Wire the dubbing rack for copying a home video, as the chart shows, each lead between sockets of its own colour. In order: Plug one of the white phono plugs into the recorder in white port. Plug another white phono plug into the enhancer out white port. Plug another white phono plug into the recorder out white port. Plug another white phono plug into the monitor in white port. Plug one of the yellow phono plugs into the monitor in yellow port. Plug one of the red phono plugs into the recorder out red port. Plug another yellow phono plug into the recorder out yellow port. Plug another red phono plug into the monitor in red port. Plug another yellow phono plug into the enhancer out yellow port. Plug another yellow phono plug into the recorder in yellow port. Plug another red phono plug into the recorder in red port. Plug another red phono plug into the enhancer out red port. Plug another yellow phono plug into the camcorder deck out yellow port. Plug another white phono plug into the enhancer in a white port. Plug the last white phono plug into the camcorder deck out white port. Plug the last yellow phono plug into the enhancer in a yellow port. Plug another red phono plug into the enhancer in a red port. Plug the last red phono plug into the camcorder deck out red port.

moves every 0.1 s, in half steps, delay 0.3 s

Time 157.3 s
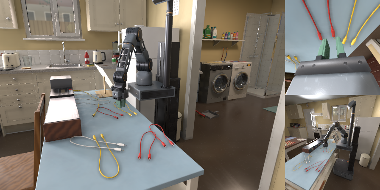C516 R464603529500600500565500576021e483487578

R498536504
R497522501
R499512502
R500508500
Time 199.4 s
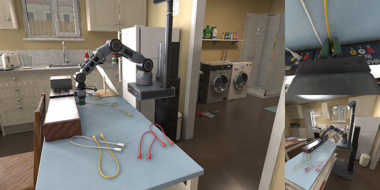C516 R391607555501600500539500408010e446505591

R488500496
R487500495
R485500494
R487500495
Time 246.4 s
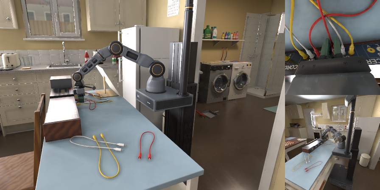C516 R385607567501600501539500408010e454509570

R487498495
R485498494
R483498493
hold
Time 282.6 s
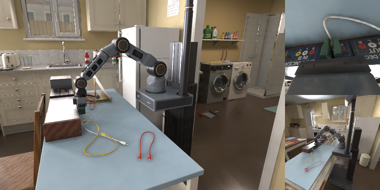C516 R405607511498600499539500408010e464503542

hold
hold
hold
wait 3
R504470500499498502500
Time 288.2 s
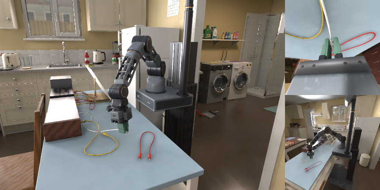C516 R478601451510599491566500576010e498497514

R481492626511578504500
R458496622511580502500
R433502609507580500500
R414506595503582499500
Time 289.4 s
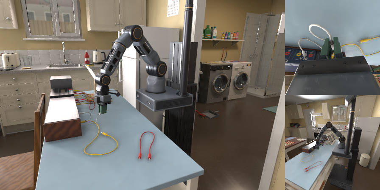C516 R434599495493600494561500421010e482488536

R474530489498514503500
R489528496
R497520498499500502500
hold
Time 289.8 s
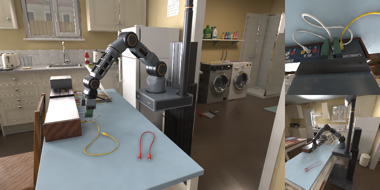C516 R421604489486599494539500408010e476497532

R500502500
hold
hold
hold
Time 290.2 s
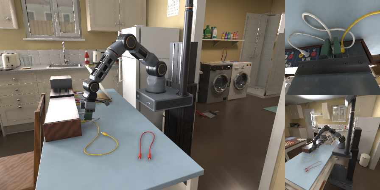C516 R421606489486599494539500408010e475498531

hold
R498500499
R495500497
R491500495
R489500496
R489500496
R489500496
R489502496
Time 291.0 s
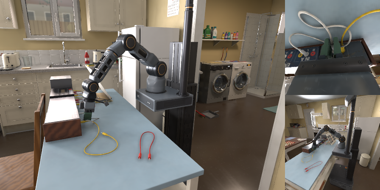C516 R419606488486599494539500408010e474500531

R489500496
R487498495
R487498495
R487498495
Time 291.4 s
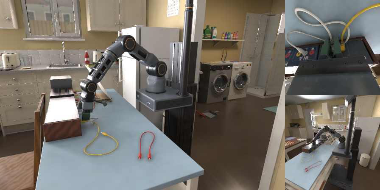C516 R417607487486599494539500408010e473501531

R487498495
R485498494
hold
hold
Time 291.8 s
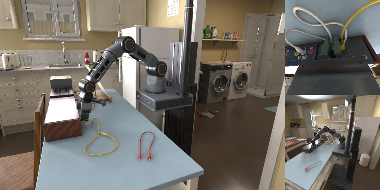C516 R416607487487599494539500408010e472502531

R487498495
R484496495
R481496493
hold
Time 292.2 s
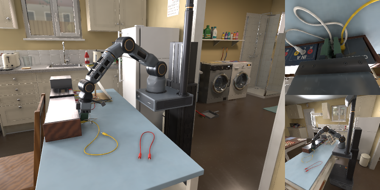C516 R416607487487599495539500408010e472503530

hold
R494496499
R499496502
hold
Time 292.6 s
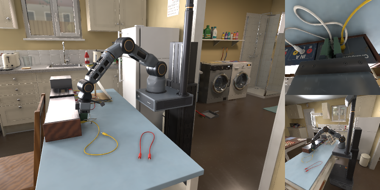C516 R415607486487599495539500408010e472503530

R499494502
hold
hold
R500500500500500500500
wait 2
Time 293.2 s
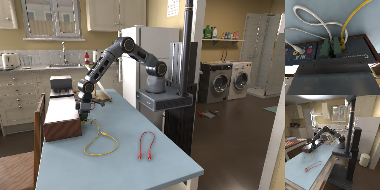C516 R415607486486599494539500408010e472503531

hold
R500500500500500500510
R502500501500500500506
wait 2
R500498500
hold
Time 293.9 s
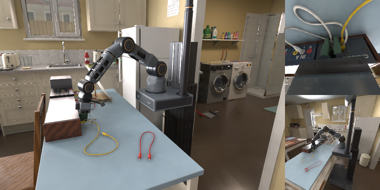C516 R415607486486599494540500408013e472503531

hold
hold
R506472501500502500500
R519450500500506500506
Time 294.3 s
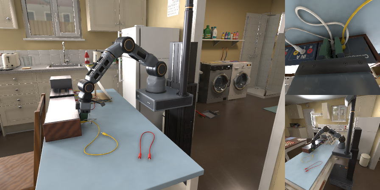C516 R415606487486599494539500408016e472502531

R549458480502530497500
R575486456502558492500
R590502437502576489500
R593506429500582488500
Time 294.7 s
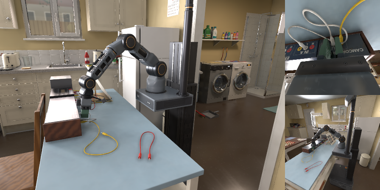C516 R422599484487599497524500403016e476497531

R592506427496584486500
R587508431495578488500
R566506446496562491500
R546504462497544494500
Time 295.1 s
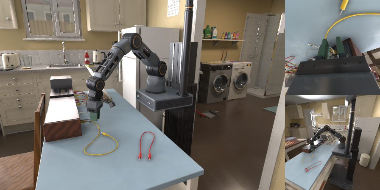C516 R442600469496600502465500406022e484498522

R523502481498522496500
R510500492498508499500
R502500497498504499500
R500500500
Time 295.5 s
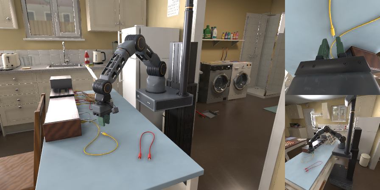C516 R451601462500600501441500419022e488500518

hold
hold
hold
R508526495500498500500
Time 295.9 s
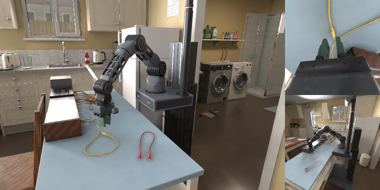C516 R451601462500600500440500420022e488500518

R512550491500496500500
R510556492
R506548497
R503534499
R500522500
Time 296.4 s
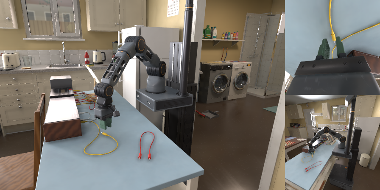C516 R453608460500600500441500419022e487505515

R500512500
R500510500
R500510500
R500508500
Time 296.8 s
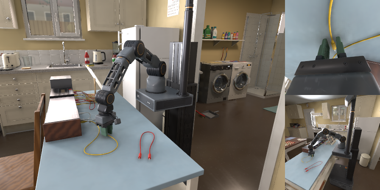C516 R453615460500600500441500419022e486508513

R500504500
hold
hold
R500502500500500500478
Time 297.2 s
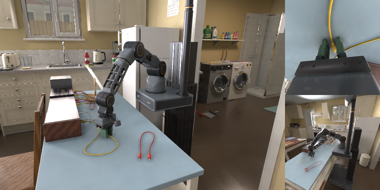C516 R453616460500600500441500419022e486509513

hold
hold
hold
hold
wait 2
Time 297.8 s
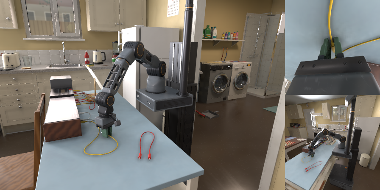C516 R453616460500600500441500419011e486509513

hold
R500474500
R499446502
R499430509500496500500
R497432524500490500500
R495448560500478500500
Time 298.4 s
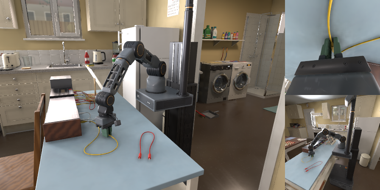C516 R453613460500600500441500419010e487505515

R493466598502464501500
R489474617502458501500
R485474619501456498500
R474480615501454498500
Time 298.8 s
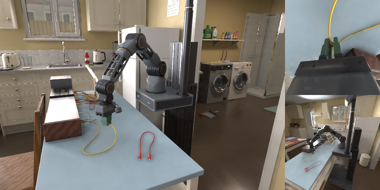C516 R452599473500600500455499411010e489493524

R456486611503452499500
R430498596503454499500
R409506579500456500500
R396514566500458500500
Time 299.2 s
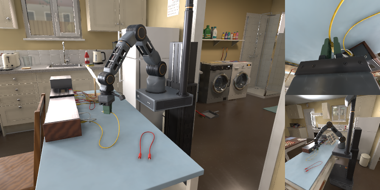C516 R448595494500600499483499401010e488483538

R390516561502458501500
R393518555502460501500
R402520549502464501500
R426526535502476501500
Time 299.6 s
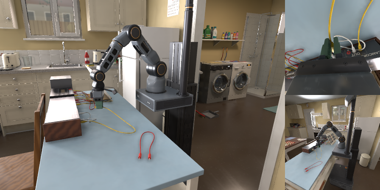C516 R428597511501600499516499401010e477488544

R455532518500486500500
R478532506
R490530501
R497520501
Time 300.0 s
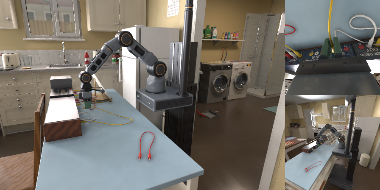C516 R410601520501600500537500407010e467497547

hold
R500502500
hold
hold
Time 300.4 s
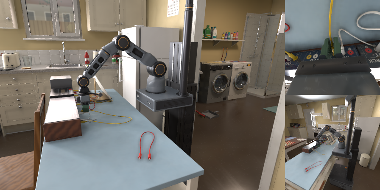C516 R408607520501600500539500408010e465500546

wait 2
R498500499
R495502497
R490502497
R489500496
R490498497
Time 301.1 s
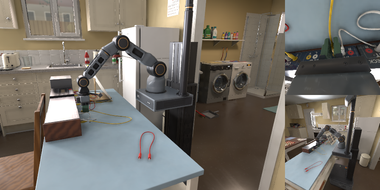C516 R408607519501600500539500408010e464500546

R490500497
R489500496
R487498495501500503500
R487496495
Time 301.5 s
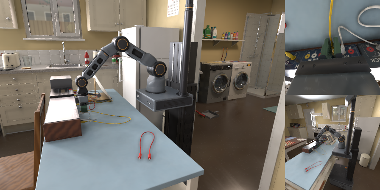C516 R406607519502600500539500408010e463502545

R485496494
R485496494
R482496494
R481496493
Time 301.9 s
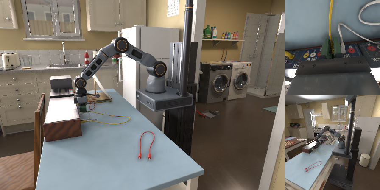C516 R404607518502600501539500408010e463503545

hold
hold
R497496498
R502496501
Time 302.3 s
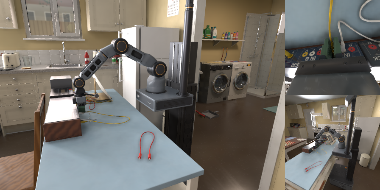C516 R403607518502600501539500408010e462505545

hold
hold
R502498501500500500500
hold
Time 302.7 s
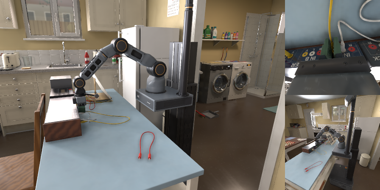C516 R403607518501600501539500408010e462504545

hold
hold
R500500500
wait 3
R502500501500500500510
R502500501500500500506
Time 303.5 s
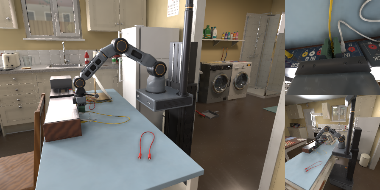C516 R403607518501600501539500408010e462504545

hold
hold
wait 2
R504472500
R514448496500498500505
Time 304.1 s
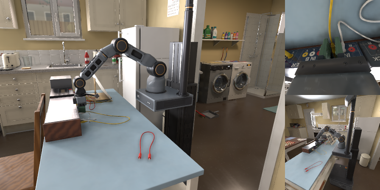C516 R403607518501600501539500408016e462504545

R539456470500490500500
R563482440500480500500
R577496417500474500500
R580500412500472500500
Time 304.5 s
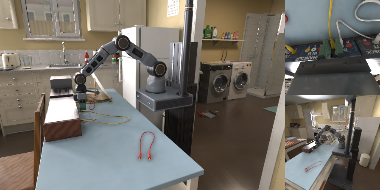C516 R407600516501600501542500409016e467498545

R582502409500472500500
R581502406498472499500
R580500408498472499500
R579500410500472500500
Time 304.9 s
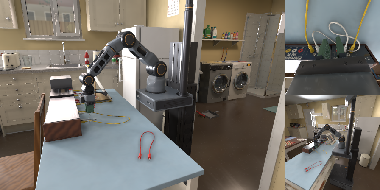C516 R427600494500600501562501421021e475494535

R583502407500472500500
R582502409498472499500
R579502410498474499500
R580502408498472499500
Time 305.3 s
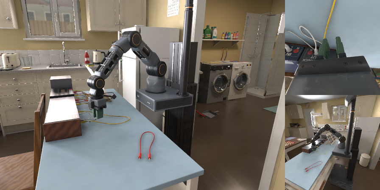C516 R443600477500600501575501434021e484495525

R582502409500472500500
R581500411500472500500
R582500409498472499500
R582502409498472499500
